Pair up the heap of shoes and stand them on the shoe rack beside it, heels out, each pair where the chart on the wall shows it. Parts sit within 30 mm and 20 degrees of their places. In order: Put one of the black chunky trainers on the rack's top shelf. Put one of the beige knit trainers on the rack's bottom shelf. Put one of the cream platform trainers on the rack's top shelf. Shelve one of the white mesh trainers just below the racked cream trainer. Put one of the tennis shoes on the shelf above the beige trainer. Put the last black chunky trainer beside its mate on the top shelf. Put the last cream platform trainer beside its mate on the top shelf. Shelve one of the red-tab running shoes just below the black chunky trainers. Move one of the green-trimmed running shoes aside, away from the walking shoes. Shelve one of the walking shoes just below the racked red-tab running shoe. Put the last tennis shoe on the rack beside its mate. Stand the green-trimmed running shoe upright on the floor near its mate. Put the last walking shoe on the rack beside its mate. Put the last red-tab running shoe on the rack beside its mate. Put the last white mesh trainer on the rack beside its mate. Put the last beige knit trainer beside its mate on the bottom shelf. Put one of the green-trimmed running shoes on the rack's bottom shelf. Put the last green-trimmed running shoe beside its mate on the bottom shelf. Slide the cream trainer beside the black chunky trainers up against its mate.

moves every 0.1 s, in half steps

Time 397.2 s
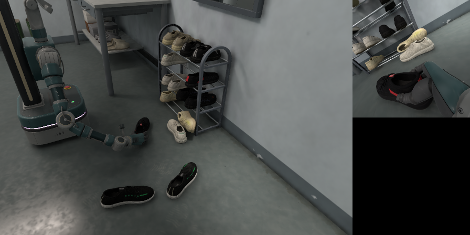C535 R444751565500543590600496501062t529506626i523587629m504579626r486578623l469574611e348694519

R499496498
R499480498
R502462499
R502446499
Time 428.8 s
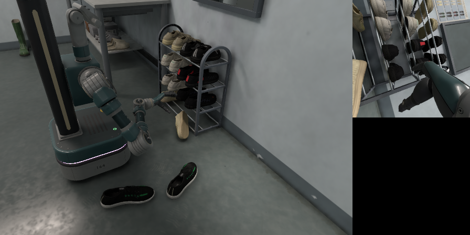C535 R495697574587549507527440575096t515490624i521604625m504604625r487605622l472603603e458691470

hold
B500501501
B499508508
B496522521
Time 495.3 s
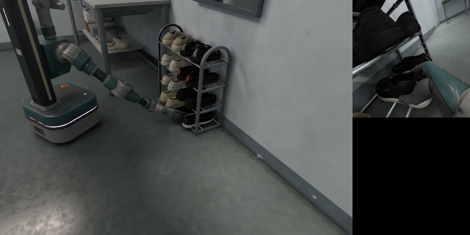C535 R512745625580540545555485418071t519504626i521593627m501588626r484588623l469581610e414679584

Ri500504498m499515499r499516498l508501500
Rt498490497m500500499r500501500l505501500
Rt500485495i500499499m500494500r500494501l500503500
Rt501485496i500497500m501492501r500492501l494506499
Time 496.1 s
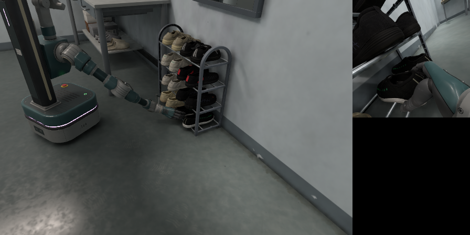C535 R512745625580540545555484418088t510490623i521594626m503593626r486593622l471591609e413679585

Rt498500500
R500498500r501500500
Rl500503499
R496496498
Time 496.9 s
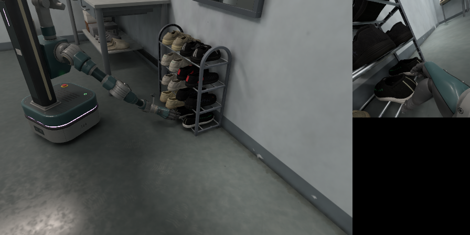C535 R501742619580540545554484418088t508490623i521594626m504593626r487593622l472595607e415674573

R431476463512516508500
R445476473524532517500
R449468487533542522500
R448456499536548525500
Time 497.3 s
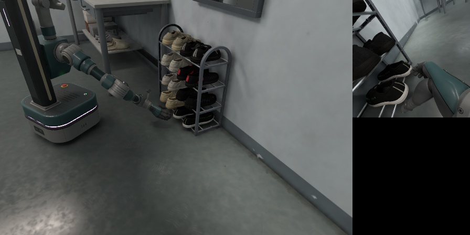C535 R488736614584543534534506406088t508490623i521594626m504593626r487593622l472595607e416668564

R444442510537550527500
R440432521537548527500
R434420530536548525500
R429410539536548525500
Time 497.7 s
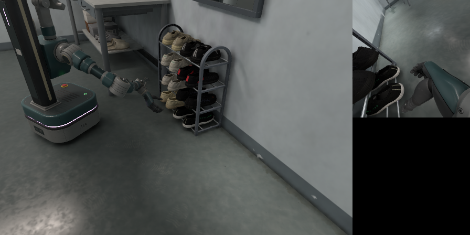C535 R475722618583553517497535406088t508490623i521594626m504593626r487593622l472595607e418662562

R428402545536548525500
R429398549534546524500e514492527
R437404549529540520500e520480535
R442412547525534518500e526464535
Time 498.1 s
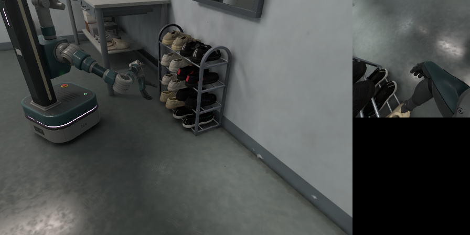C535 R460703628577563506464552422088t508490623i521594626m504593626r487593622l472595607e421660567

R447418546524530517500e533440535
R450418546523530515500e535426534
R450416543523530515500e529424533
R445410547524532517500e523428535
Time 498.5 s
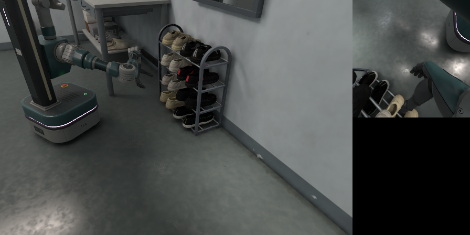C535 R450689636571570502445557439088t508490623i521594626m504593626r487593622l472595607e428646575

R440402553525534518500e519434536
R437396559528536519500e514444540
R437394559528536519500e511448542
R435394560526536520500e509450539
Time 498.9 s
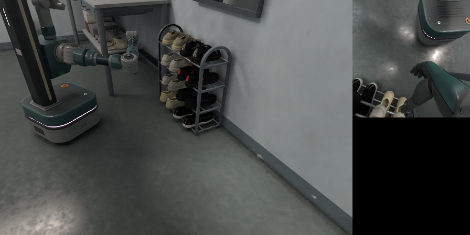C535 R435666648560580499424557470088t508490623i521594626m504593626r487593622l472595607e431634583

R438394560526536520500e507444538
R437394562528536519500
R438396560528536519500e499444534
R438396560529536520500e498448532
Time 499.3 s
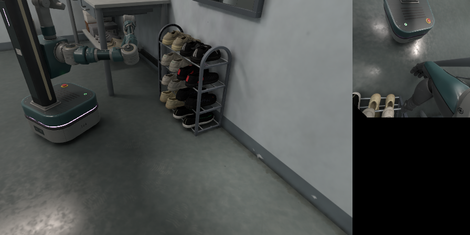C535 R422644661548588502412548502088t508490623i521594626m504593626r487593622l472595607e432623591

R440396559529536520500e495454532
R441400558529536520500
R443400557528538519500
R446404554528536519500
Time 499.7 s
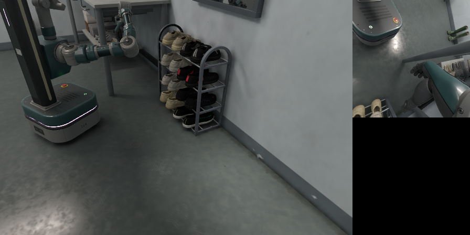C535 R411626672538592508411534530088t508490623i521594626m504593626r487593622l472595607e431614599

R448410550528534519500
R452418546528534519500
R454424542527534517500
R459430538527532517500
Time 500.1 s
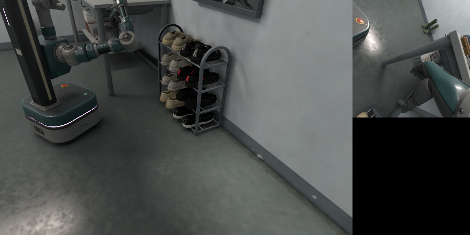C535 R400607683527594519420511559088t508490623i521594626m504593626r487593622l472595607e429608605

R464436535525530515500
R476458522517520512500
R488482507507508505500
hold
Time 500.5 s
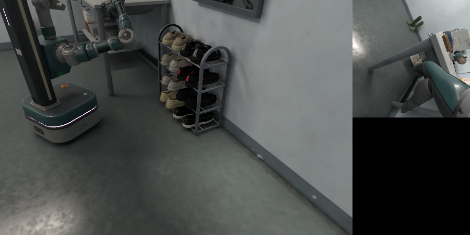C535 R395599687523594525428500569088t508490623i521594626m504593626r487593622l472595607e428606606

hold
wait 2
B500498499
B501492496
R500500500 B503483491
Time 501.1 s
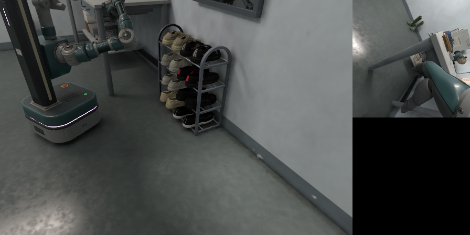C535 R397599687524594525428500569088t508490623i521594626m504593626r487593622l472595607e429606605

B505472485
B506461479
B507453475
B508447472
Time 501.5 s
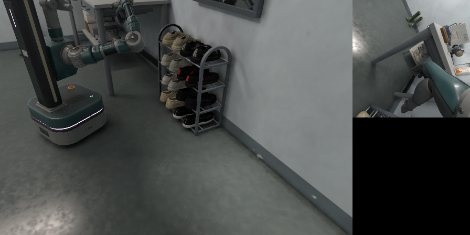C535 R412600678525594524431500572088t508490623i521594626m504593626r487593622l472595607e443606592

B509442470
B509439468
B508439468
B508441468
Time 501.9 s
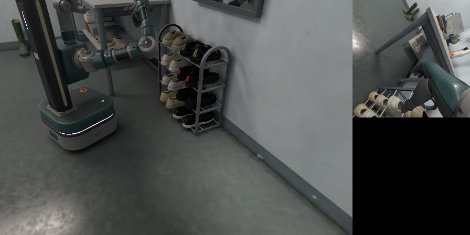C535 R442600657527594521438500578088t508490623i521594626m504593626r487593622l472595607e465606569

B508444470
B508448473
B507455477
B506464481
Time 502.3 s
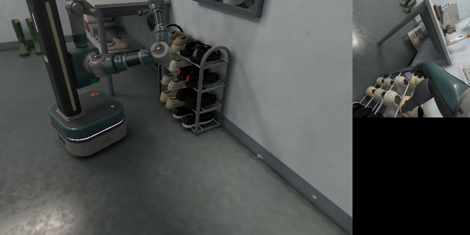C535 R469600634528594519445500584088t508490623i521594626m504593626r487593622l472595607e482606547

B504474485
B502484491
hold
hold
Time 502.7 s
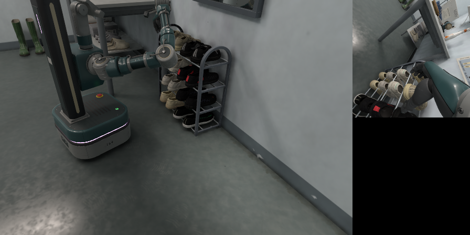C535 R478600626529594518448500585088t508490623i521594626m504593626r487593622l472595607e488606539

hold
hold
hold
R521494526
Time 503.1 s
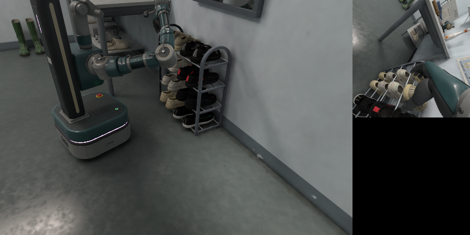C535 R477600626529594518448500585088t508490623i521594626m504593626r487593622l472595607e487606539

R544486554
R555482568
R558480569
R558484569
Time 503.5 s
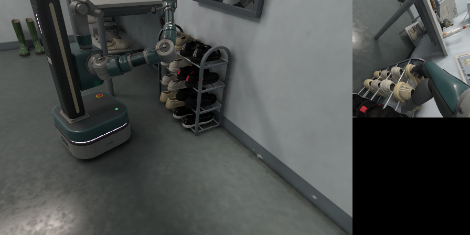C535 R488596638528594518448500585088t508490623i521594626m504593626r487593622l472595607e487603552

R558492569500500497500e486480563
R553512560
R543530547
R524528527
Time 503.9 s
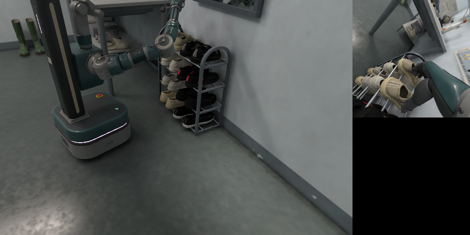C535 R499597650529594518448500585088t508490623i521594626m504593626r487593622l472595607e485601563

R508510509
hold
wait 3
R497498500
R496498501
